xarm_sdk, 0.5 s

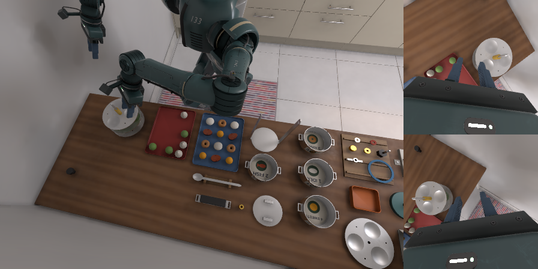R 516 -148 274, 50 0 -86, 0 -100 -1, 42. L 511 175 246, 50 0 -86, -1 -100 0, 36. Base. Camera 428 633 833, -15 -34 -93, -84 53 -6
right.set_servo_cartesian([515.8, -148.0, 273.8, -179.6, -30.1, -0.5])
right.set_gripper_position(326)
left.set_servo_cartesian([511.0, 175.3, 245.5, -179.9, -30.3, -0.6])
left.set_gripper_position(280)
base.move(0.0, 0.0, 0.0)

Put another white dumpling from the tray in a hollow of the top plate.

right.set_servo_cartesian([515.7, -148.0, 273.7, -179.6, -30.1, -0.4])
left.set_servo_cartesian([510.7, 175.2, 245.3, -179.9, -30.3, -0.6])
base.move(1.3, 4.2, 3.2)
